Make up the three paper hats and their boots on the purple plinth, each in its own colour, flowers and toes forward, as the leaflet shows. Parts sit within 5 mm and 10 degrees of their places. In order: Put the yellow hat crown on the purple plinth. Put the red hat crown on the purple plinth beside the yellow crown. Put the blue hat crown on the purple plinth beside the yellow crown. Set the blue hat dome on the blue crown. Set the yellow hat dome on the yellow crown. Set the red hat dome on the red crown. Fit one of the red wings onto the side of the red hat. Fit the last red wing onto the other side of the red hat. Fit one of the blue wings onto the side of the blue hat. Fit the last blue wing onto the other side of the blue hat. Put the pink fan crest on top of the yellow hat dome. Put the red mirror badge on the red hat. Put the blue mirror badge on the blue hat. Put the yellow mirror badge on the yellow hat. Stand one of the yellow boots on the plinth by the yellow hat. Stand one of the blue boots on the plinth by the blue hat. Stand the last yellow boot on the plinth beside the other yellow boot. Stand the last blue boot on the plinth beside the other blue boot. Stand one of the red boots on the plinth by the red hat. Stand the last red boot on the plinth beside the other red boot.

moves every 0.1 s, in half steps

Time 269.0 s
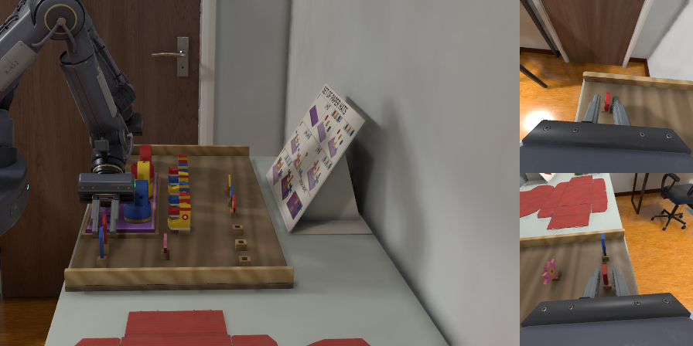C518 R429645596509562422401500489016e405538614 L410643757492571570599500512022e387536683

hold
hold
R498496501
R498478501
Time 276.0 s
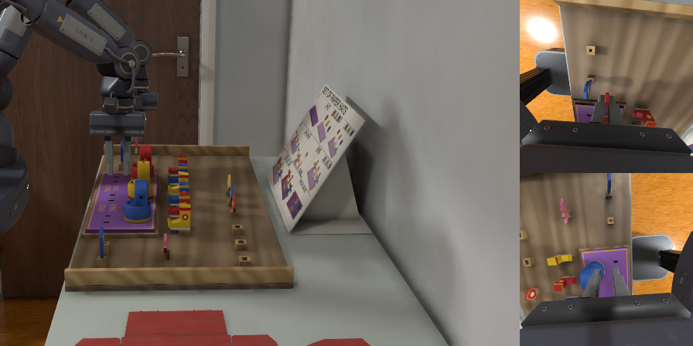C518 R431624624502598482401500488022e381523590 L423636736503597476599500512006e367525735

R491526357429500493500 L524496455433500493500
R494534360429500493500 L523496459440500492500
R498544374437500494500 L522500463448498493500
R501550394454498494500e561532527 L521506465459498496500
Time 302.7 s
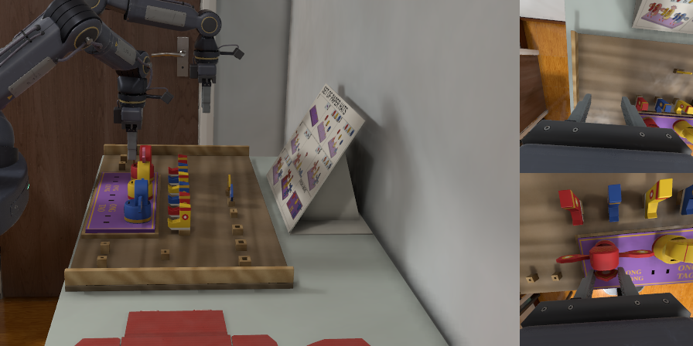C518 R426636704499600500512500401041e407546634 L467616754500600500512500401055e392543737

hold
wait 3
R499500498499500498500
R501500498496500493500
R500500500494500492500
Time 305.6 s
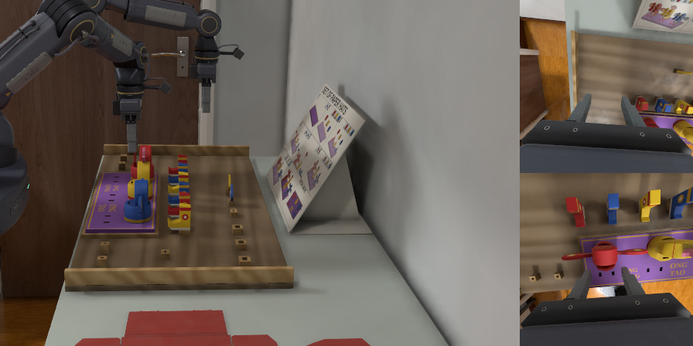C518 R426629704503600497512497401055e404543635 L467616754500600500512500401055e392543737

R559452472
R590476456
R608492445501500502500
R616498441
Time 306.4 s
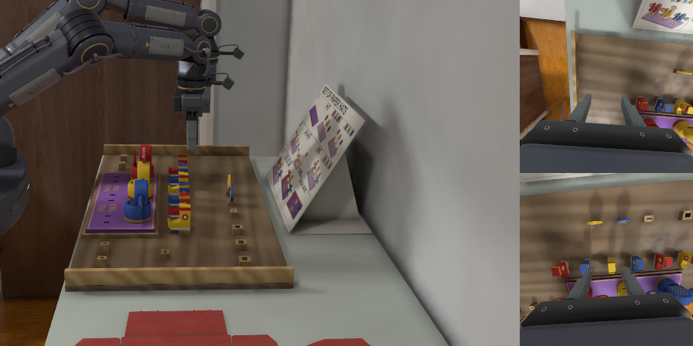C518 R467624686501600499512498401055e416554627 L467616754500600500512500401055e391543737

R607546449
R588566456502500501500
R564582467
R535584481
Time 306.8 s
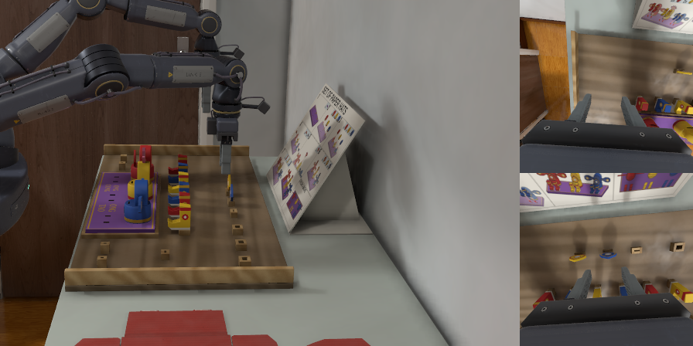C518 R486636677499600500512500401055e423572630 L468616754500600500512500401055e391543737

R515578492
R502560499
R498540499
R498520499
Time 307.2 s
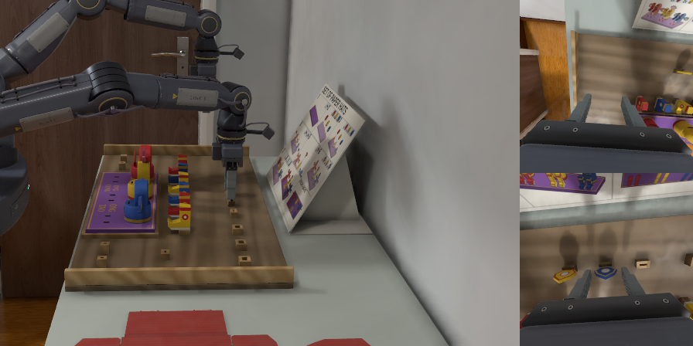C518 R488650676500600500512500401055e425579631 L467616754500600500512500401055e391543737

R498508499
hold
hold
R497498497
hold
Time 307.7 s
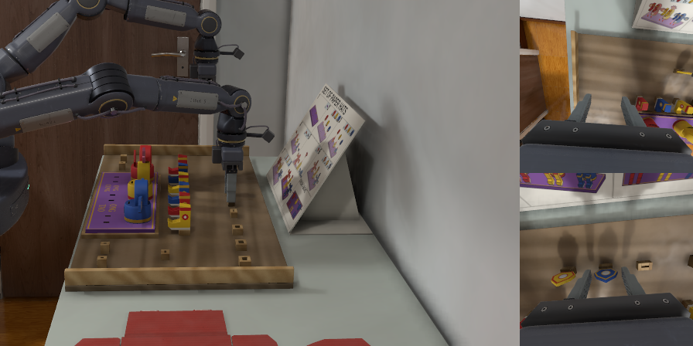C518 R488651676500600500512500401055e425579631 L467616754500600500512500401055e391543737

hold
hold
R496498499500500500483
hold
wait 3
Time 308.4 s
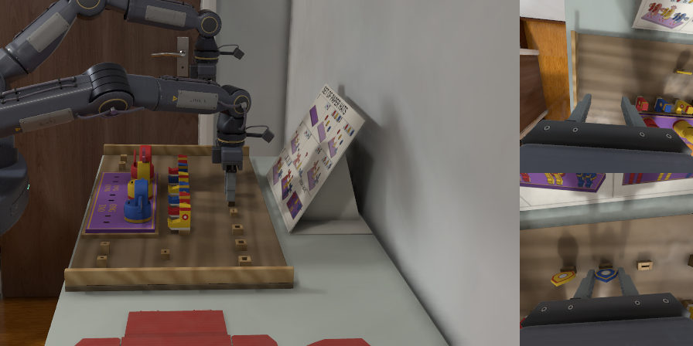C518 R488651676500600500512500401041e425579631 L467616754500600500512500401055e391543737

R499498498
R499488498
R499472498
R497446497
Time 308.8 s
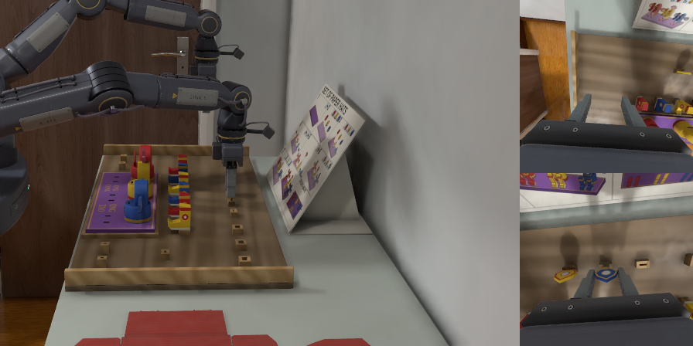C518 R489647676500600500512500401041e425578631 L467616754500600500512500401055e391543737

R493422494
R481406486
R468394476
R451394462e477412439
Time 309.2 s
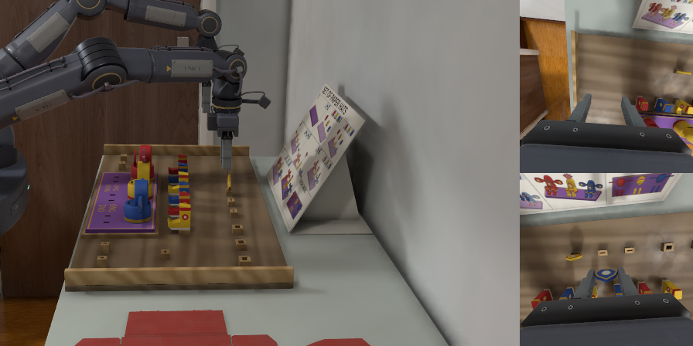C518 R484627673501600500512500401041e422566627 L467616754500600500512500401055e391543737

R432408448e468408417
R416434437
R404456430
R399474426
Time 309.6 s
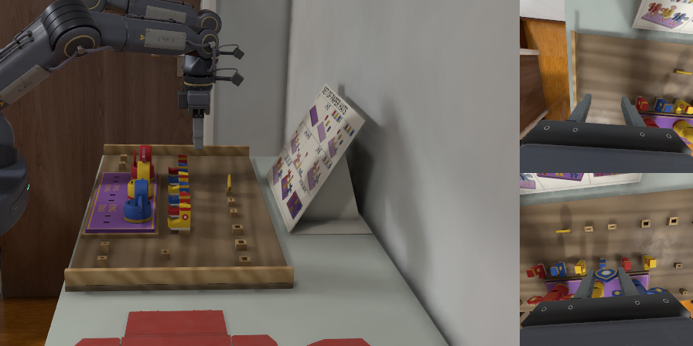C518 R467615660501600500512500401041e413546608 L467616754500600500512500401055e391544737

R396488423
R398498423
R398504423
R399514426
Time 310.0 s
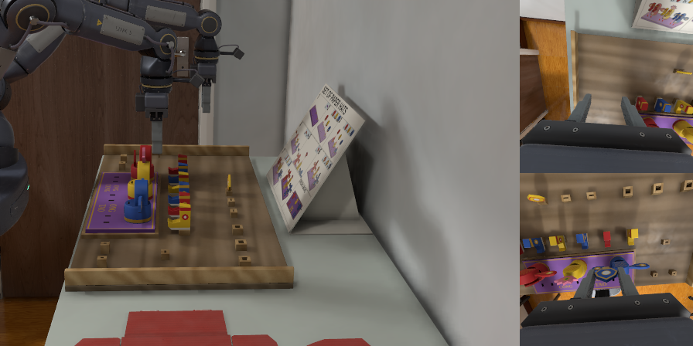C518 R447615644501600500512500401041e397532591 L467616754500600500512500401055e392544737

R406528430e435470445
R425550444
R455570468
R483574489
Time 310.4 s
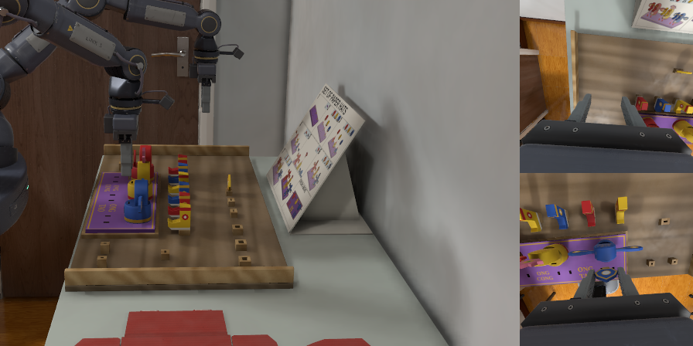C518 R434626634500600500512500401041e388529583 L467616754500600500512500401055e392544737

R494564498
R498548499
R498532499500500500500
R498520499
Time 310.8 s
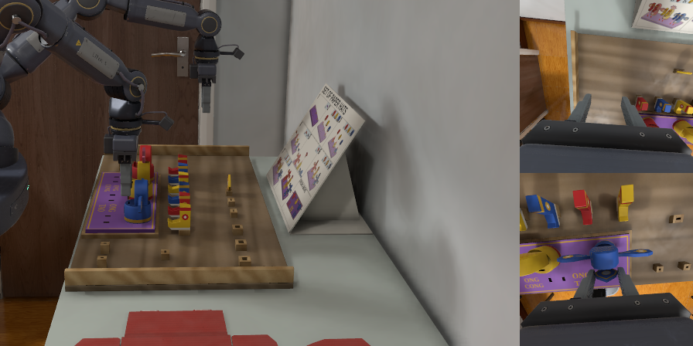C518 R434636634500600500512500401041e393532585 L467616754500600500512500401055e392544737

hold
hold
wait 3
R500500500
R502500501496502499500
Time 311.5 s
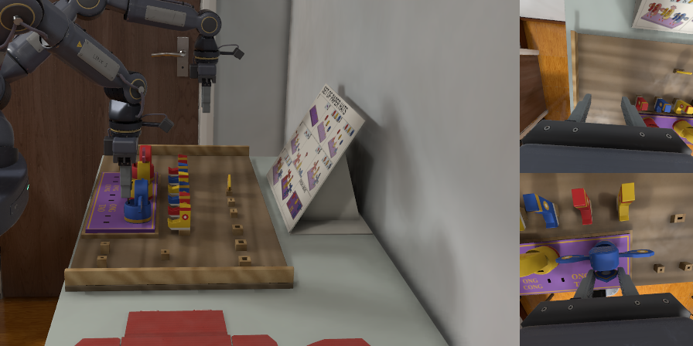C518 R434636634500600500512500401041e394532585 L467616754500600500512500401055e392544737

R502502501494502498500
R499502502
R496504501
R496508499
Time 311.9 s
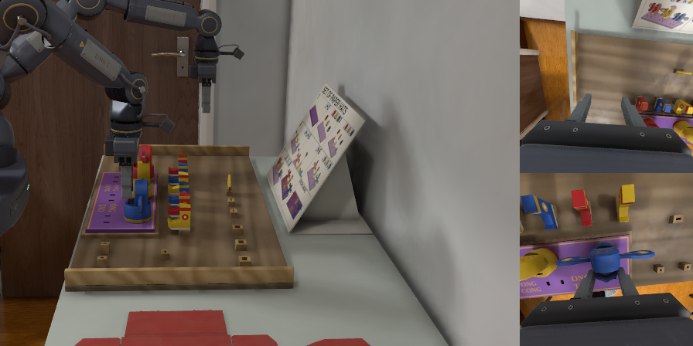C518 R434637635501600497511497401041e395532586 L467616754500600500512500401055e392544737

R499510498
R498510499
R498508499
R498508499
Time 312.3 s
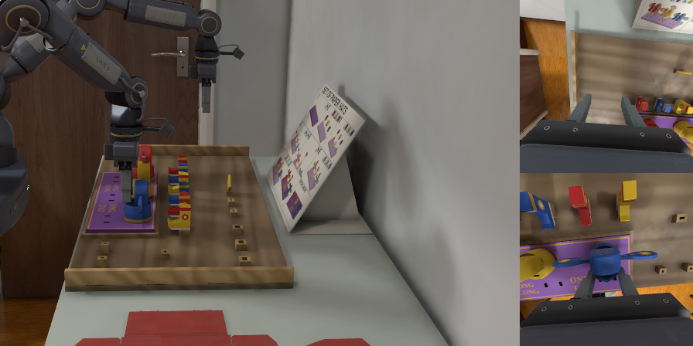C518 R434639635501600497511497401041e396533587 L467616754500600500512500401055e392544737

R498508499
R498504499
hold
hold
R498500499500500500514
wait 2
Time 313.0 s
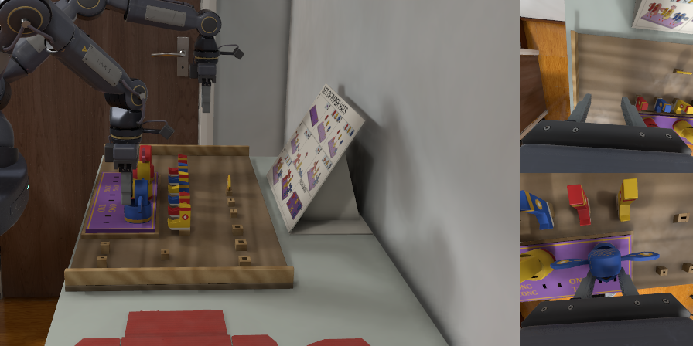C518 R434640635500600497511497401041e397533587 L467616754500600500512500401055e392544737

hold
hold
hold
R498484499 L500502487
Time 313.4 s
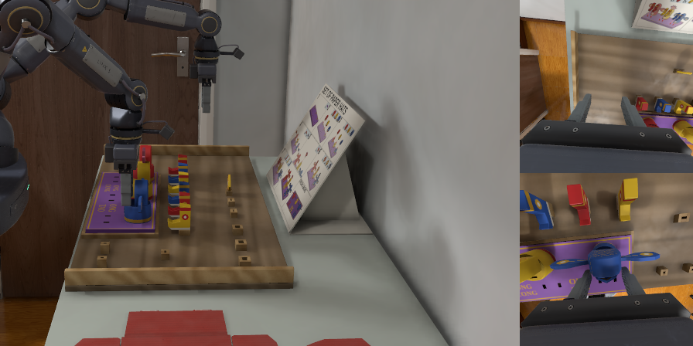C518 R434641635500600497511497401055e397533587 L467616754500600500512500401055e392544737

R498458501 L506510466
R500432500 L516522438
R504422499 L524532413
R529432492 L529538396
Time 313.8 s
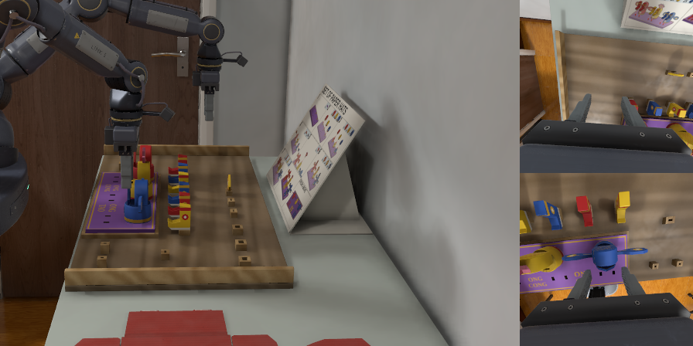C518 R435629635501600497511497401055e390529585 L471620743500600500512500401055e395545732

R568456481502500501500e517516491 L531540390
R602484472e548536493 L534542387
R619506467502498501500e565550499 L534542387
R609532470502498501500 L532542386
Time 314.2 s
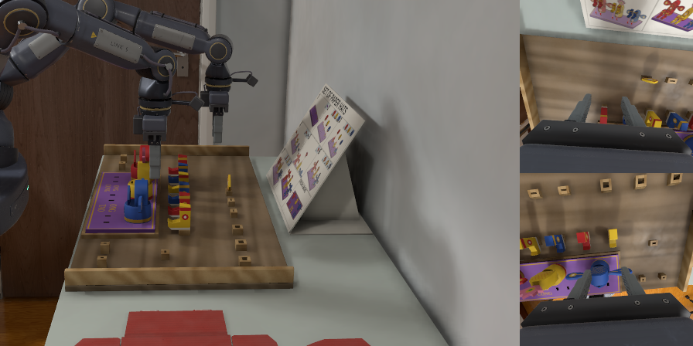C518 R453624630500600498511499401055e398535584 L478629720500600500512500401055e402550722

R585562475502500499500 L531544388
R553578484502500499500 L529548398
R523576492 L524552413
R506562500 L515556438
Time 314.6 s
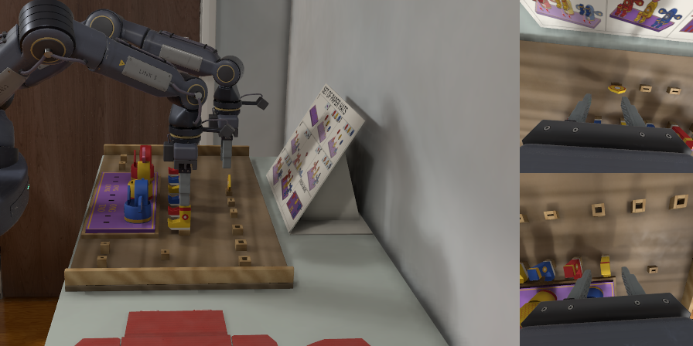C518 R466638627499600500512500401055e408545585 L485639699500600500512500401055e410560710

R499542502 L505558468
R498524501 L501550490
L500538500
L499520502
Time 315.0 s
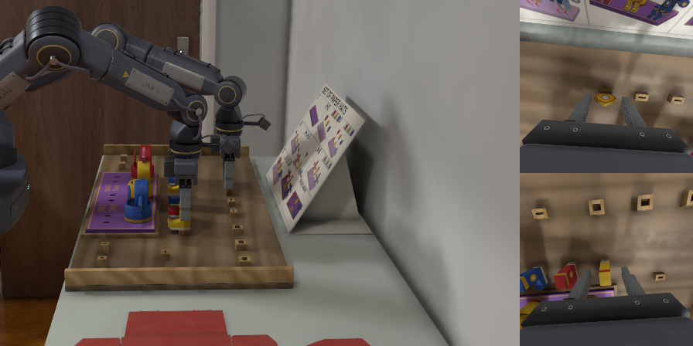C518 R466644627500600500512500401055e411548586 L486650694500600500512500401055e412566707

L498506501
hold
hold
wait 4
R497498503 L497498503
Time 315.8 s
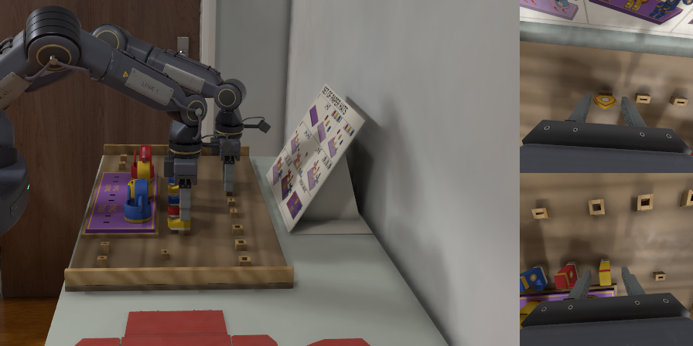C518 R466644627500600500512500401055e410548586 L486651694500600500512500401055e413567707

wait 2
L498500501
hold
L498498501500500500483
L498498501
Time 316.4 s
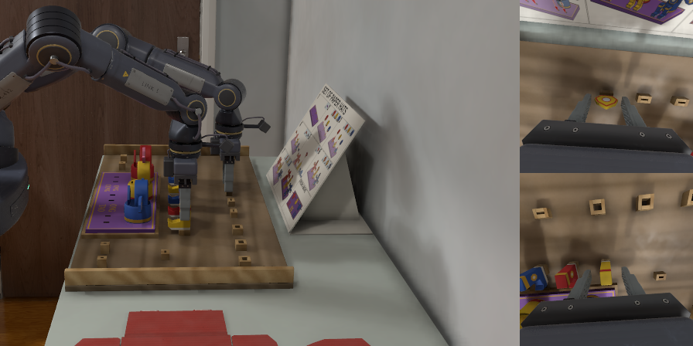C518 R466644627500600500512500401055e410548586 L486651695500600500512500401055e413567707

hold
hold
L498496499
L498480499
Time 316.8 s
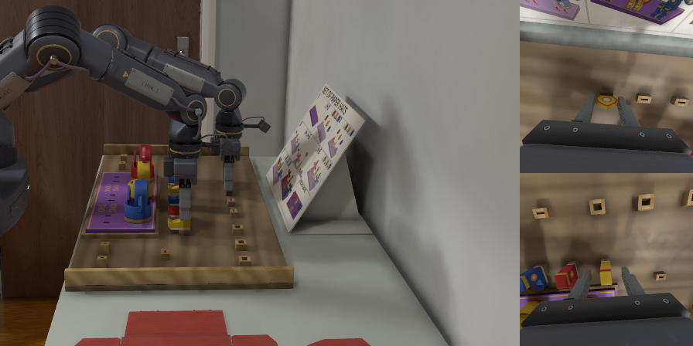C518 R466644627500600500512500401055e410548586 L486650695500600500512500401041e413567707

L496460499
L494432498
L490412497
L483392495
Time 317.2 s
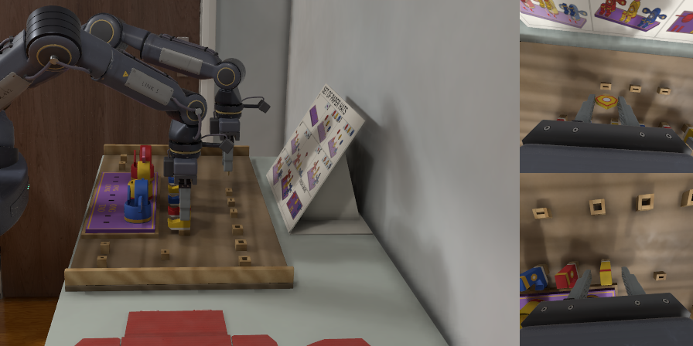C518 R466644627500600500512500401055e410548586 L485636694500600500512500401041e410561707

L470386489
L449386481
L429398471
L409418462
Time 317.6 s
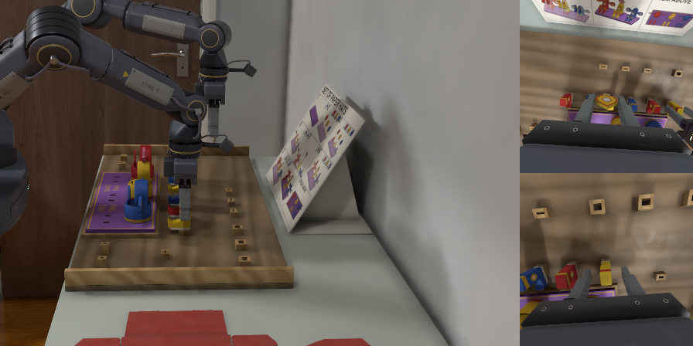C518 R466644627500600500512500401055e411548586 L474614689501600500512500401041e400545707

L396442456
L388470454
L383486450
L383498450
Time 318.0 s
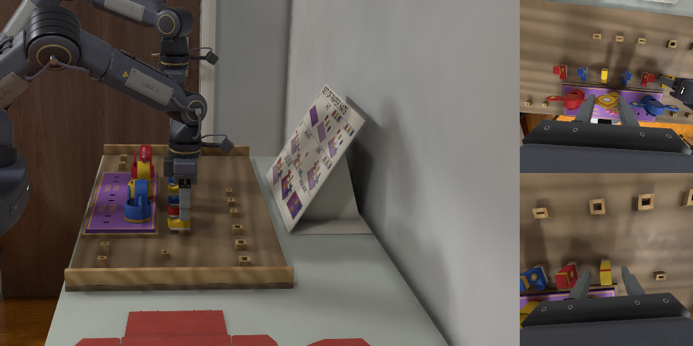C518 R466644627500600500512500401055e411548586 L452608679501600500512500401041e383529708

L387500453
L394506456
L411516463
L440542476499500502500
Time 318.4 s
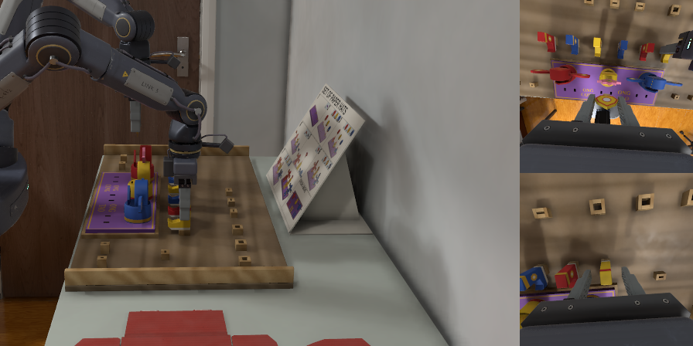C518 R466644627500600500512500401055e411548586 L432611670500600500512500401041e371522709

L470568489
R499500502 L490586497
L496586501
L498572501
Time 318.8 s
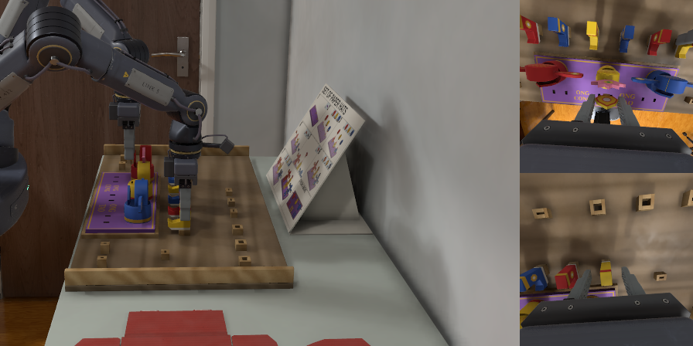C518 R466644627500600500512500401055e411548586 L430628669499600500512500401041e375524706

L498558501
L498540501
L498528501
L498514501
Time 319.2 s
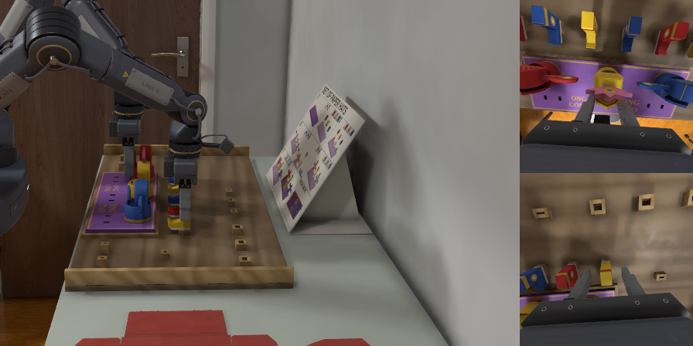C518 R466644627500600500512500401055e411548586 L430636669500600500512500401041e380527704

hold
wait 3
L500500500
L500500500499500498500
L500502500497500495500
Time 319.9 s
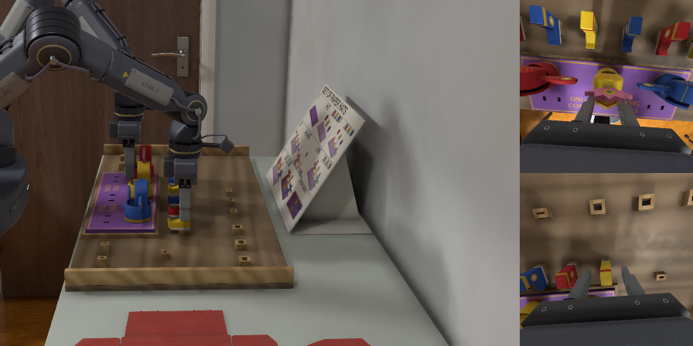C518 R466644627500600500512500401055e411548586 L430636669500600500512500401041e380527703

L499502502
L499504502
L498508501
L498510501
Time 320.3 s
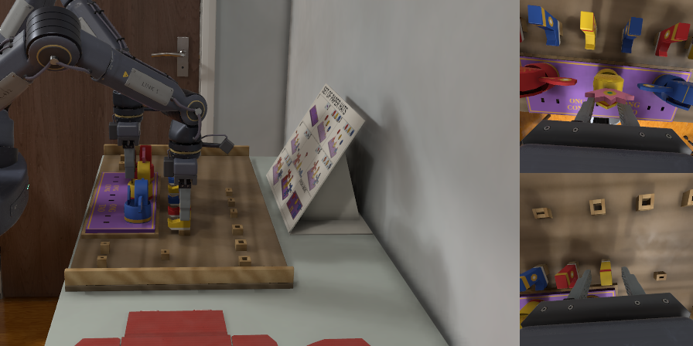C518 R466644627500600500512500401055e411548586 L430637669502600499512499401041e380527704

L498510499
L498510499
L498510501
L498508501
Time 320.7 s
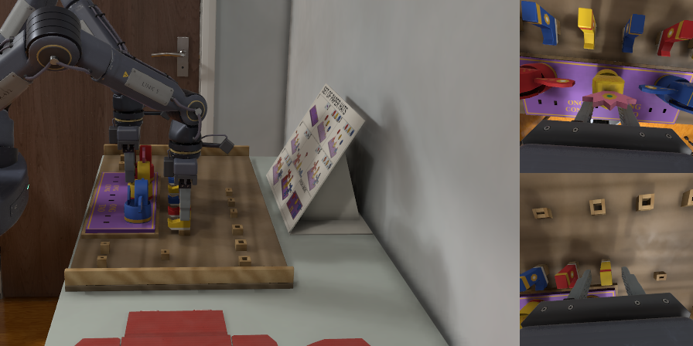C518 R466644627500600500512500401055e411548586 L430640669502600499512499401041e381528703

hold
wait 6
R498498499500500500460 L500500500500500500514
hold
hold
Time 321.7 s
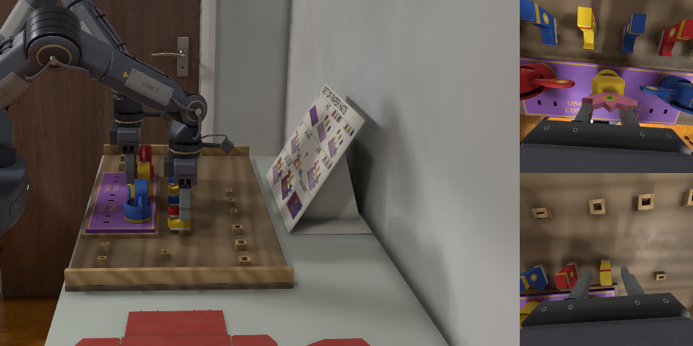C518 R466644627500600500512500401047e411548586 L430640669502600499512499401041e382528703

hold
L498500501
R498498501
hold
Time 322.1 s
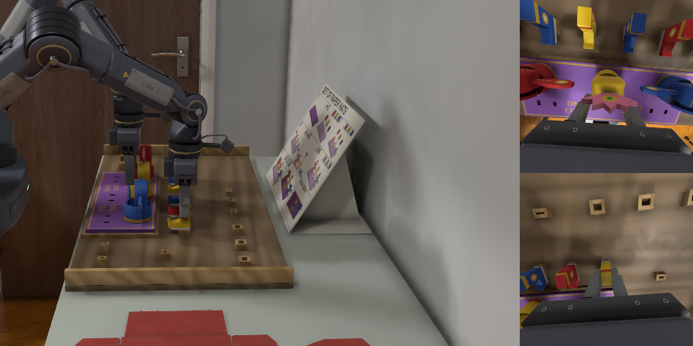C518 R466644627500600500512500401018e411548586 L430640669502600499512499401055e382528703

R498498501500500500496
L498484501
L498460501
R498488501 L498428501
R498472501 L496400501
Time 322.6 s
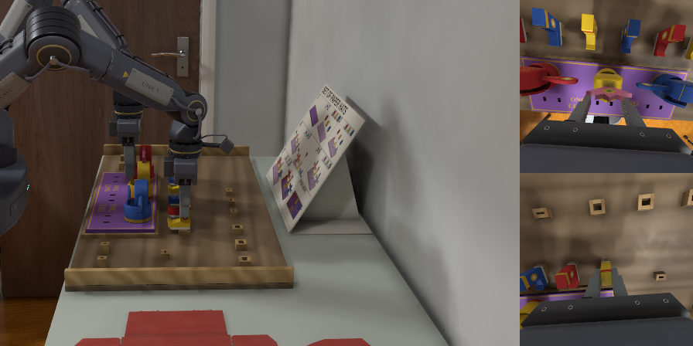C518 R466644627499600500512500401018e410548586 L430633669502600499512499401055e378526705

R495448503 L505388512
R492426506 L522400532
R481408515 L545426557501500502500
R464400531e460458501 L568456581
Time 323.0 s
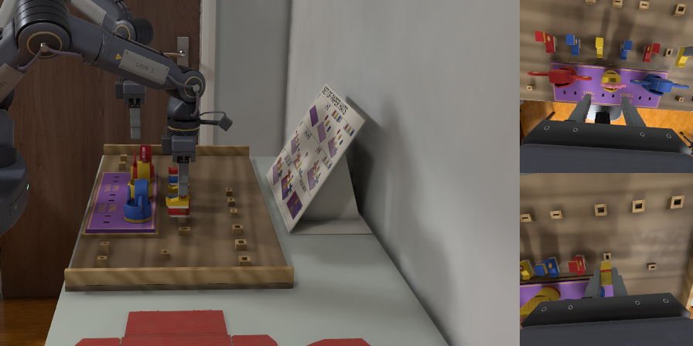C518 R464630628500600500512500401018e405541586 L435613675502600499512499401055e371522711

R442412547e459458504 L577488592
R423432561e457458510 L582512596
R410456571e461464518 L572542586
R402476575e469472520 L558576570502500501500
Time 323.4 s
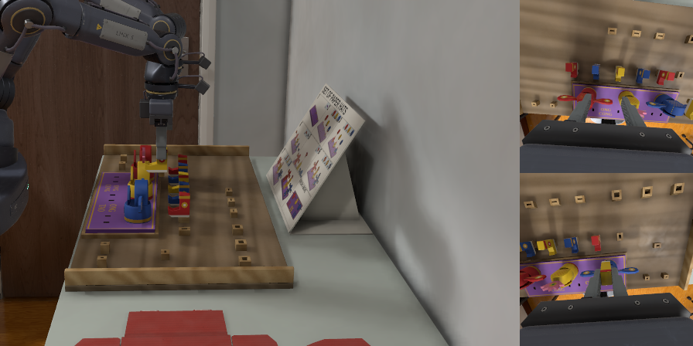C518 R450615640500600500512500401018e396532588 L451614694500600499512499401055e380527716

R400494576 L542598548
R399508578 L525606528
R405526574 L511596514
R413546568 L503580505
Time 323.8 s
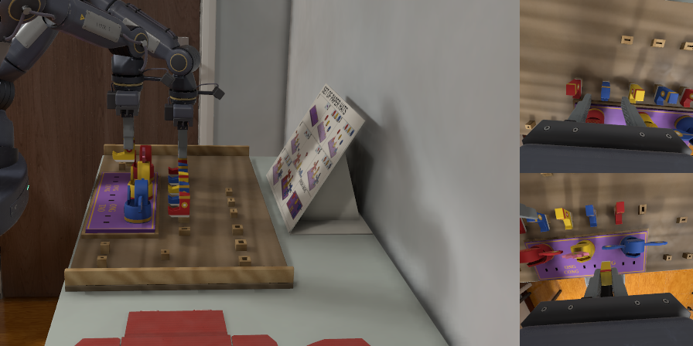C518 R430617655500600500512500401018e392528593 L457635701500600500512500401055e391536716

R431564555 L499560502
R457574533 L498540499
R476574516 L498522499
R490562505
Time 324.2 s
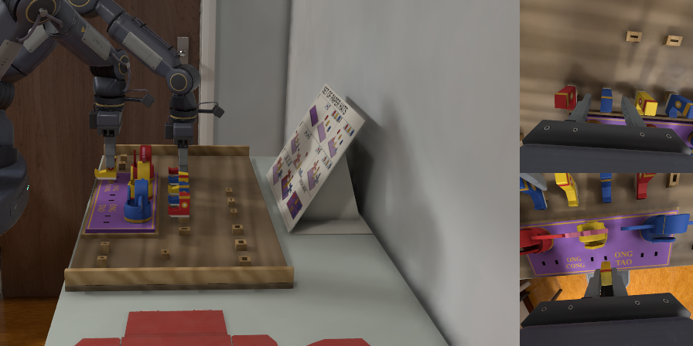C518 R420631663500600500512500401018e397531601 L458644701500600500512500401055e395540716

R498548501 L496500499
R498532499e520516508
R498518499e516512503
R498508499
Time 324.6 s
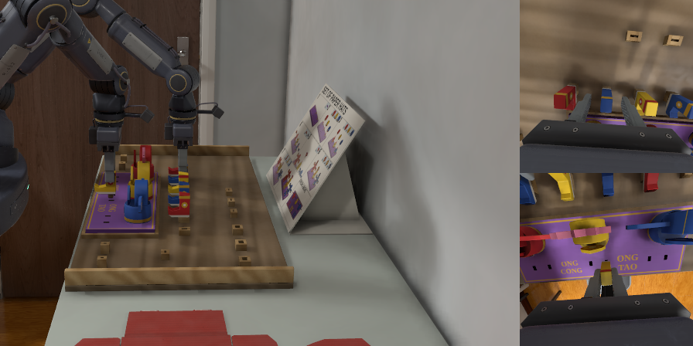C518 R420639663500600500512500401018e401534603 L457645701500600500512500401055e395540716

hold
hold
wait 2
R500500500
R501502498498500499500
